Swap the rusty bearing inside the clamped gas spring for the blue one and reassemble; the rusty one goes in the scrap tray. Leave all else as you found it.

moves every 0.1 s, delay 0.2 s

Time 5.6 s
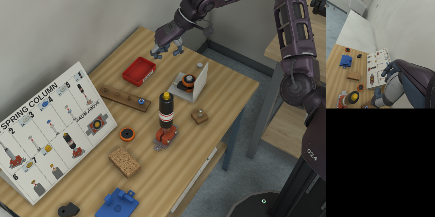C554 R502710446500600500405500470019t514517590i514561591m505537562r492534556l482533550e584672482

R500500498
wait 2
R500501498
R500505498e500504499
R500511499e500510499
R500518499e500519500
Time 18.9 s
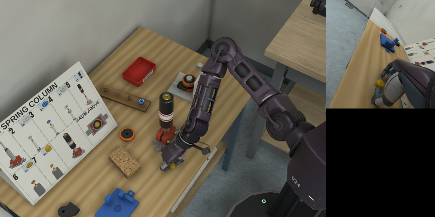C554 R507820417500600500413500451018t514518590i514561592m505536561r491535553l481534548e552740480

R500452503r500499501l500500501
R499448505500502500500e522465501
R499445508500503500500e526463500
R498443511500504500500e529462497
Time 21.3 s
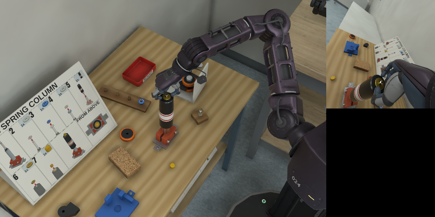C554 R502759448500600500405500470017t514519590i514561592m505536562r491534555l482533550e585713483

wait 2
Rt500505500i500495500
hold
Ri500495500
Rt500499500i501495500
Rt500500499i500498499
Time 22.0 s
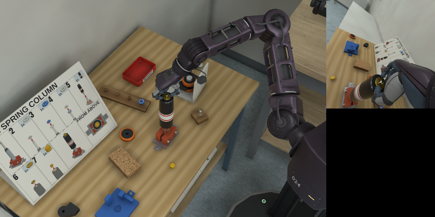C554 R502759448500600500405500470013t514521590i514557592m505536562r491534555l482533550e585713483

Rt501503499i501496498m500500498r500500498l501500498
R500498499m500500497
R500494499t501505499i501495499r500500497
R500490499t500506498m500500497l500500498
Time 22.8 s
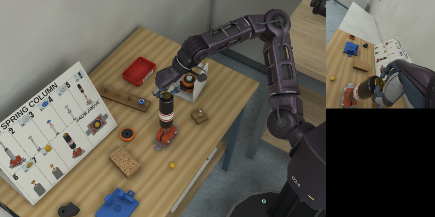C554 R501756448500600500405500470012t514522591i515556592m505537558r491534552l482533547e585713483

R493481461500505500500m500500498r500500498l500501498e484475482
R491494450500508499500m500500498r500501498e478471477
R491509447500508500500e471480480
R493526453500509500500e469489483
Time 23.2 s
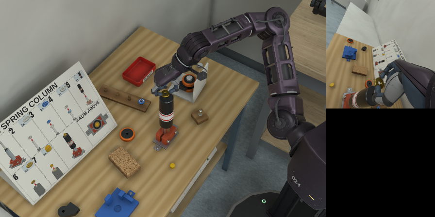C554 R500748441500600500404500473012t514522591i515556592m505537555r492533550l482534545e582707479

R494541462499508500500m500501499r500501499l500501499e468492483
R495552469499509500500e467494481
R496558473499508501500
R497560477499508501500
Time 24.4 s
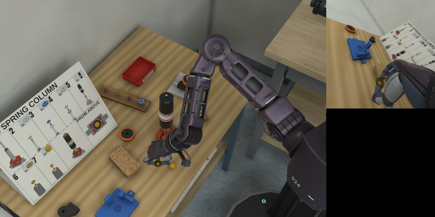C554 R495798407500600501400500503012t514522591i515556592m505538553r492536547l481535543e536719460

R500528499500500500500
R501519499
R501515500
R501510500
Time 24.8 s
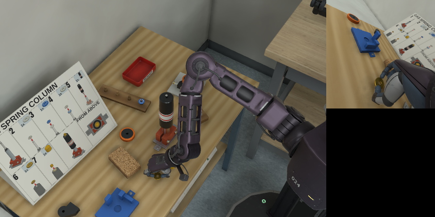C554 R494816405500600500400500507012t514522591i515556592m505538553r492536547l481535543e528727453

R501505500
hold
hold
Rt501504498i500495498
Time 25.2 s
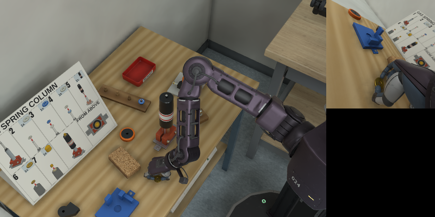C554 R494821405500600500400500507012t514522591i515556592m505538553r492536547l481535543e526730451

Rt500501499i500498499
Rt500499500i500501500
Rt499496500i500503500
Rt499494501i500506500
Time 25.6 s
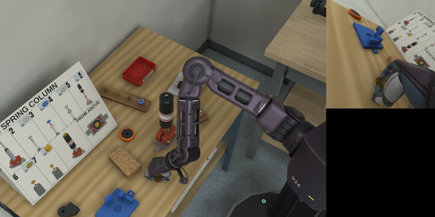C554 R494821405500600500400500507012t515522591i514556592m505538553r492536547l481535543e526730451

Rt498487503i498516503m500499504r500500503l501498502
Rt499485506i499517506m500499506r500499503l500499502
Ri499513505m500499506r500498506l500499504
Rt500493504i499509504m500500505r500499503l500499502
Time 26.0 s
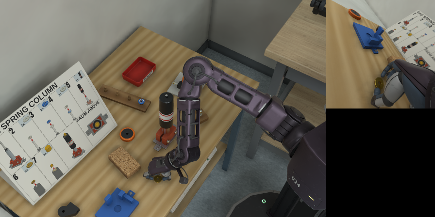C554 R494821405500600500400500507022t513515592i514563593m505537554r492536548l482535543e526730451

R500502500t499495502i499507502m500500504r500500503l501498503
Rt500495502r500500502l501499503
Ri499505501r500499502
R501502500t501495501r500500502
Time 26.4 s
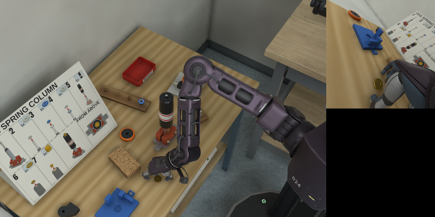C554 R494820405500600500400500506037t512506597i513574598m505536560r492534552l482533547e527730452

R501491501l500500501
R501478501t501495500r500500501
R501462502t500499499i500499499e516477513
R503453504t500502499i501497499e522471516
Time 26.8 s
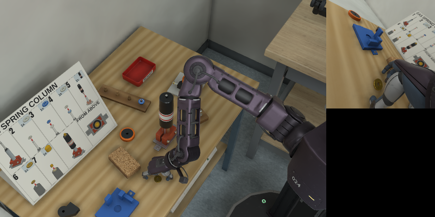C554 R494820405500600500400500507041t512503598i512578599m505536562r492534555l482533549e527729452

R503447510500497500500e531467521
R504446515501495500500t500502500
R504444521501493500500i500499500
R505444524501492500500e551458516
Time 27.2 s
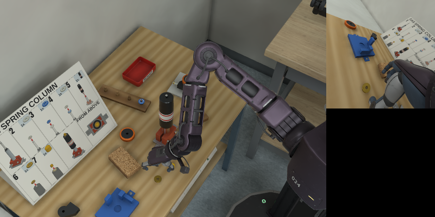C554 R494803407500600500400500506042t513502597i513577598m505536562r492534555l482532550e535719458

R505443527500491500500e556455510
R505444528500492500500e556460505
R505443528500492500500e553480514
R505445528500492500500e546503526
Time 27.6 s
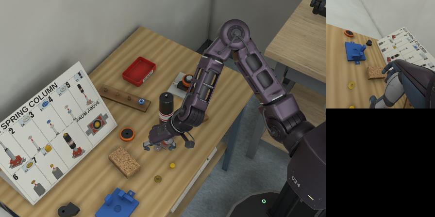C554 R496783416500600500400500495041t513503598i513576598m505536562r492534555l482532550e553704465

R506447530501491500500e540514529
R506451532501490500500
R507460537501490500500
R508472540501491499500
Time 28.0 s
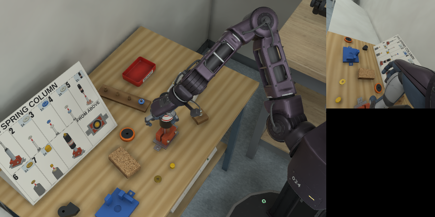C554 R498762427500600499401500485041t513503598i513576598m505536562r492534555l482532550e572701472

R507486539501492499500
R506496533501494500500
R504506522
R502510511
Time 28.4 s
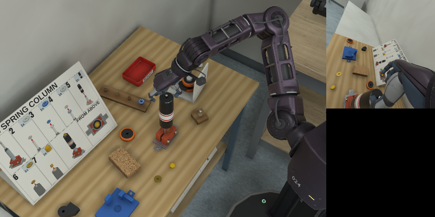C554 R501750442500600500404500473041t513503598i513576598m505536562r492534555l482532550e582709480

R501509503
hold
hold
hold
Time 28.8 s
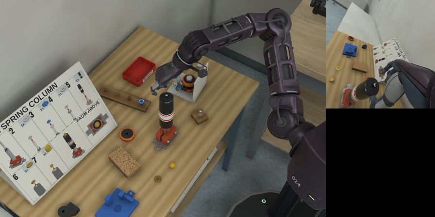C554 R502752448499600500404500471041t513503598i513576598m505536562r492534555l482532550e585712483

hold
Rt500499501i501502502m500500503
Rt500495504i503506505m499503518
Rt501490506i504509506m499521536
Rt501489504i505510504m500541537
Rt502492502i505504502m501549524
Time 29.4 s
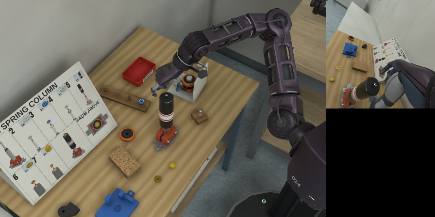C554 R502753448500600500404500471043t513501599i514579601m505536568r492534555l482532550e585712483

Rt499497500i503503500m501532507
Rt499498500m501518501
hold
hold
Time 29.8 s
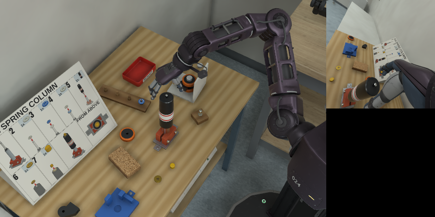C554 R502753448500600500404500471081t514490603i519588605m505583605r492534555l482532550e585712483

hold
R500506499500499499500t500512501i500488501m500488500
R500513499
R500518499i500488501m500489500
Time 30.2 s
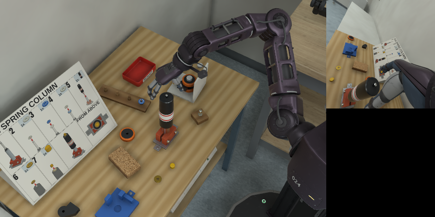C554 R502753448500600500404500471081t513489603i520589604m505589606r492534555l482532550e585712483

R500519499t500505500i500496500
R500517498t500504501i500499500m500499500
R500514498t500508501i500497500m500497500r500500499l500501499
R500509499t500503500i500501500m500499500r499500500l500501500
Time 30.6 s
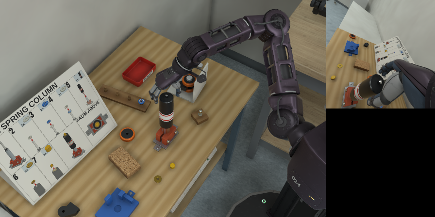C554 R502759449501600500405501470062t513502604i519576606m505577606r492534555l482532550e584714483

Rt500506500i500499500m500497500r500500499l500500499
Rt500497500i500501500m500499500r500500501l500500501
Rt500497500i500499500
hold
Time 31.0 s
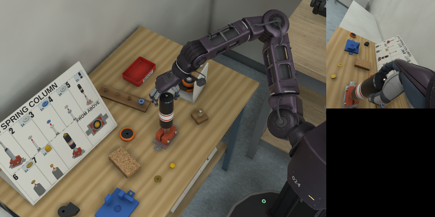C554 R502763449500600500405500470054t513508605i519575606m505574606r492534555l482533549e584715484

Rt500502500i500497500m500495500
hold
Ri500497500m500495500
Rt500502500i500497500m500495500
Rt500502500i500497500m500494500
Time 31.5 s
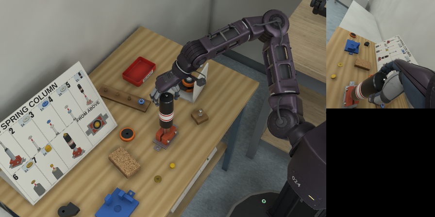C554 R502763449500600500405501470052t513507605i519572606m505570606r492534556l482533550e584715484

Ri500496500m500494500
Rt500503500i500496500m500500499
Ri500496499
Ri500495499
Ri500498500m500496500r500500499
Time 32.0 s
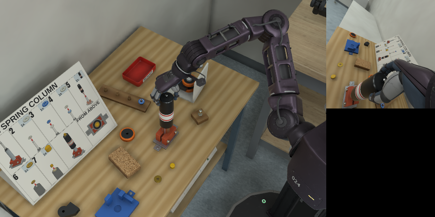C554 R502763449500600500405501470046t513509605i519567606m505567605r492534556l482533550e584715484

Rt500511499i500494500m500492499r500500498l500500498
Rt501520497i499490499m500489498r500500497l501500498
R501492499t501522496i499489498m500489497
R501479499t501523495i499487498m499487497r500500498l501500498
R500464499m499486497r500500498
R501453498t501523495i499487498r500500498l500500498
R501447498m500487496r500500498l500500498e499488493
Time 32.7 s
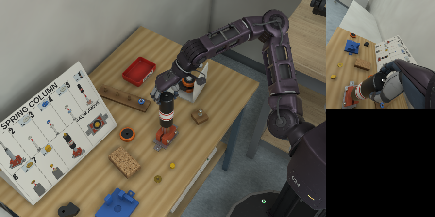C554 R501760449501600500405501470042t513511605i520566605m505565605r492534553l483533548e584714483

R500445498e497485491
R500446499r500500498l500500498e495484490
R500447499e494484489
R501449498e494483488
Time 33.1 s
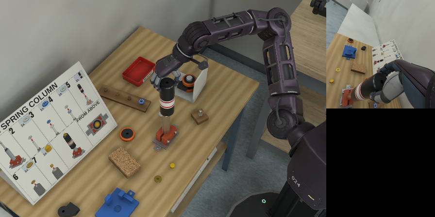C554 R502744449500600500405500470041t513511605i520565605m505565606r492534551l482533546e584710481

R501453497r500501498l500501499e494483487
R504462493500499500500
R510474486500498500500
R517490477500495500500
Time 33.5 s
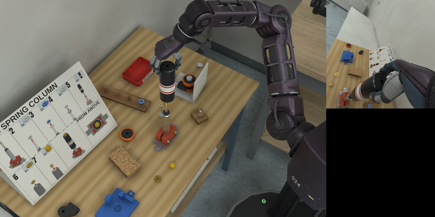C554 R502723448501600500405501470041t513511605i520565605m505564605r492534549l482533544e582703476

R524504469500492500500
R525520470500491500500r499501499l500501499e514510509
R522536477499490500500e513519515
R516549486499490500500e510526519
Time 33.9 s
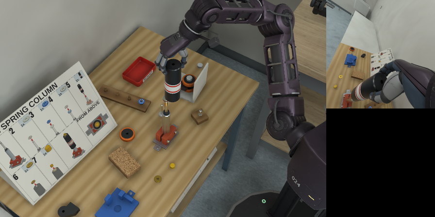C554 R507717441500600501407501464041t513510605i520565605m505564605r492534548l482534544e584701475

R513557492500489500500e506532521
R511561494500489500500e506532519
R511561494500490500500
R511562494500490500500
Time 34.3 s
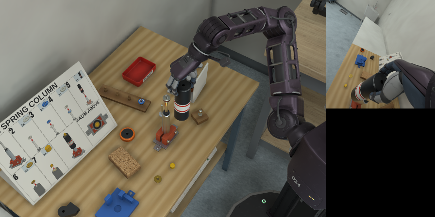C554 R514734435500600500412500452041t513510605i520565605m505564605r491535547l482535543e588710481

R511562495500490500500
R510559496500490500500
R508556497500492500500
R506549497501495500500
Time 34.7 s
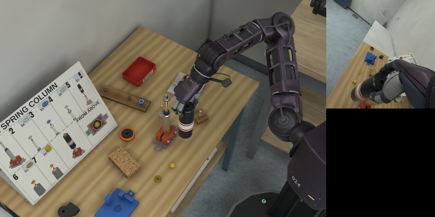C554 R518755434500600500418500442041t513510605i520565605m505564605r491535547l482535543e590720486

R503540498
R501530498
R500522498500500500500
R501516499
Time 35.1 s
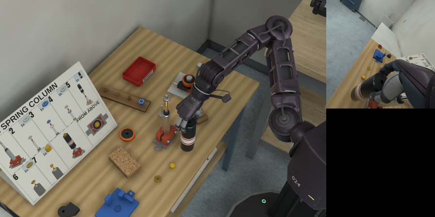C554 R520778433500600500424500435041t513510605i520565605m505564605r491535547l482535543e590725488

R501513499
R501509499
hold
hold
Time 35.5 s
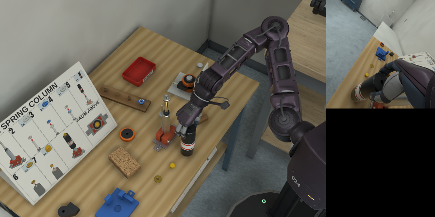C554 R521786433500600500424500435041t513510605i520565605m505564605r491535547l482535543e588725488

hold
R500500499t501518497i499491498m500490497r500501500
Rt500506500i499497500m500497500
Rt500499500i500501500m500501500r500499500
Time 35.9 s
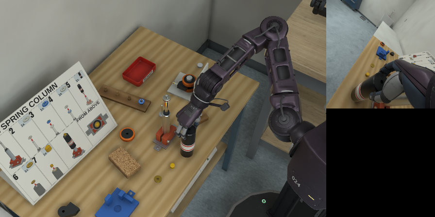C554 R521787433500600500424500435041t513510605i520565605m505564605r491535547l482535543e588725488

Rt500497500i500503500m500503500r500499500
Rt500496500i500505500m500505500
Rt500491500i500511500m500511500r500500503l500499503
Rt500495500i500509500r500499503
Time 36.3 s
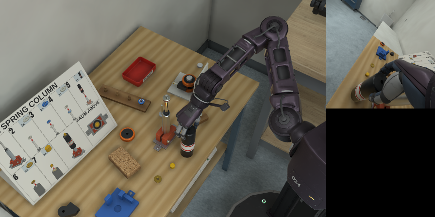C554 R521787433500600500424500435046t513508605i520566606m505566606r491535547l482535543e588725488

Ri500505500m500506500r500499506l501498505
Rm500501500l500500503
Rt500501500r500500502
R500498498r500500502l500500501
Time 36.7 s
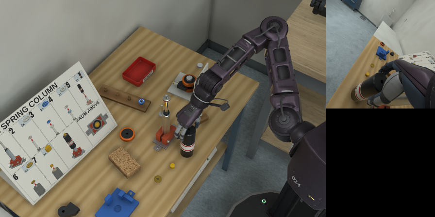C554 R521787433500600500424500435062t513502605i520576606m505576606r491534552l482533547e588725488

R500488498
R499476499r500500502
R498463501500501500500l500500501
R496456503500504499500r500500501
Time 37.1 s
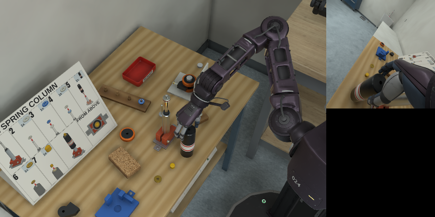C554 R521785433500600500424500435061t513503605i520576606m505576606r492534554l482534548e588725488

R490451507500509499500
R484449511500513500500l501500501
R481449514500516500500
R479452515500516500500
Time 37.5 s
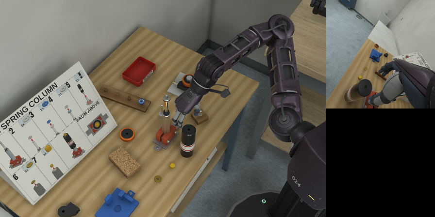C554 R519770434500600500421500439061t513503605i520576606m505576606r492534555l481534549e591723487

R476462518500516500500l500499500
R473473520500515500500
R474487520501513500500
R477497518501510500500
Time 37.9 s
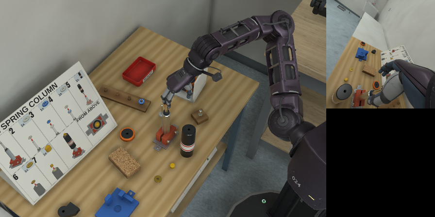C554 R510751442500600500409500459061t513503605i520576606m505576606r492534555l482533550e589716485

R484506512500506501500
R491511506500503501500
hold
hold
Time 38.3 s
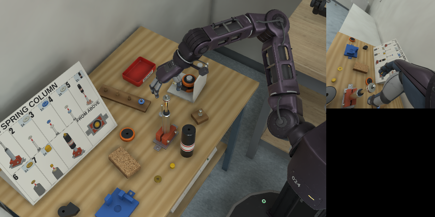C554 R502750448500600500405500470061t513503605i520576606m505576606r492534555l482533550e584714483

hold
hold
Rt500499500i499502500m500495499
Rt500495500i497506500m499480492
Rt500490499i495510499m499468477
